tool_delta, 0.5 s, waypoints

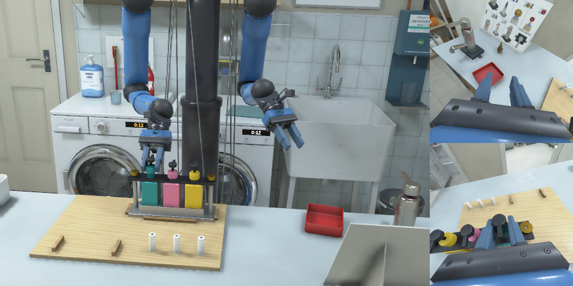R -175 531 1206, -6 55 -84, -100 1 8, 30. L 254 466 1259, 38 57 -72, -88 0 -47, 39. Base. Camera 698, 1 35 94, 100 -3 0

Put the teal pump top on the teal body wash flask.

R494501501501504501470 L500500500500499499500 B499500500
